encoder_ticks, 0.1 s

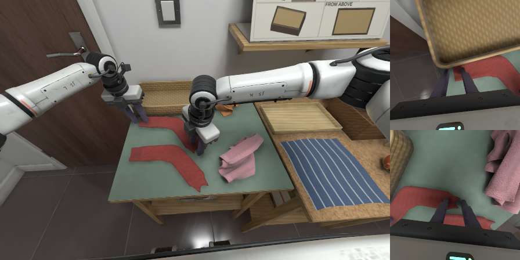R joints 92 21 -103 100 -96 74 -37, 448 -39 815, 10 5 -99, -88 -45 -11, 41. L joints 77 30 -79 66 -100 81 -152, 607 189 816, 10 -12 -99, -13 -99 11, 37. Torso joints 310. Base. Head -5 50. Camera 147 -7 1274, 64 -6 -77, -9 -100 0
3092,2287,874,3185,958,2887,1627,41,2927,2384,1153,2795,914,2969,318,37,310,0,0,2048,1991,2618

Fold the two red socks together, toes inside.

3077,2282,865,3171,948,2876,1622,41,2916,2373,1149,2772,910,2956,305,37,309,0,0,2048,1991,2617
